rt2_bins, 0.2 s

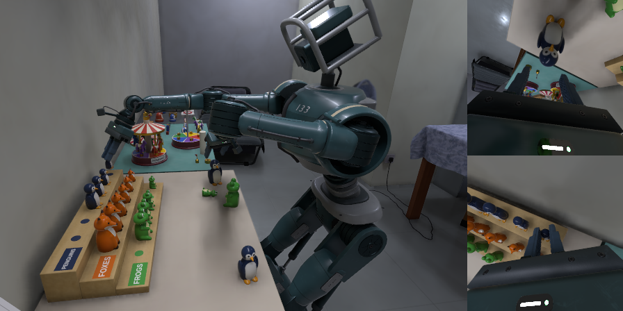R 732 -168 154, 46 34 -82, 58 -82 -1, 17. L 345 -233 126, 20 -54 -82, 93 37 -1, 59. Base. Camera 442 837 558, -15 -91 -38, -99 15 3

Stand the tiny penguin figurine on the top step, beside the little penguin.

0 128 128 122 128 128 128 233 128 128 119 128 128 128 117 128 128 128
